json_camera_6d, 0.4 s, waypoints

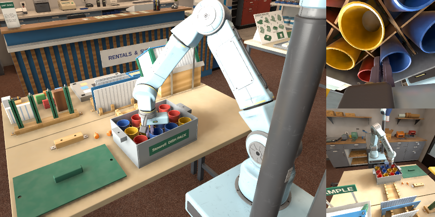R -55 102 965, 4 87 49, 99 -8 7, 5. Base. Camera 661, -3 -87 -50
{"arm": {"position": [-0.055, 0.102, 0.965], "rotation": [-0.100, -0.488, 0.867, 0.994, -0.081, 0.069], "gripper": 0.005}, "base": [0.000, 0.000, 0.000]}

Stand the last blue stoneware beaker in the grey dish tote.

{"arm": {"position": [-0.054, 0.106, 0.967], "rotation": [-0.100, -0.489, 0.867, 0.994, -0.082, 0.069], "gripper": 0.000}, "base": [0.000, 0.000, 0.000]}
